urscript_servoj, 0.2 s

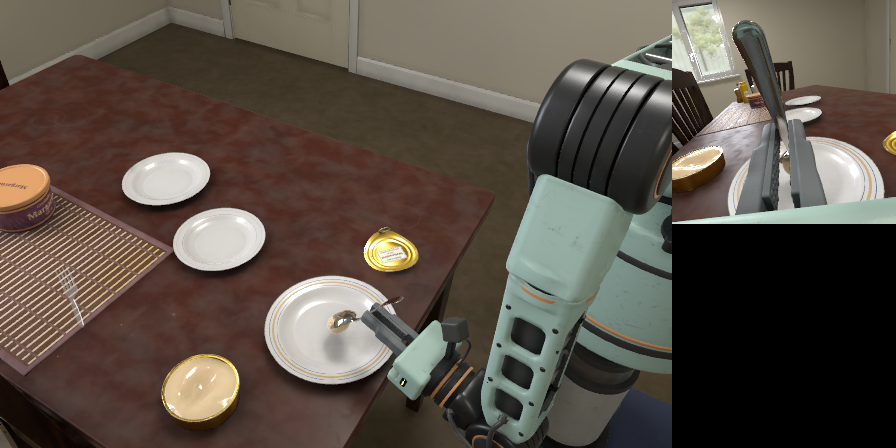R joints -76 73 4 103 -92 105 -4, 331 411 863, 96 -20 20, -20 -98 0, 8. Torso joints 143. Camera 118 844 1445, 38 -64 -67, -86 -51 0
servoj([-1.3336, 1.2796, 0.0725, 1.7988, -1.5994, 1.8391, -0.0675])
rq_move(231)
set_torso([0.143])

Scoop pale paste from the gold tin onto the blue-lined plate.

rq_move(255)
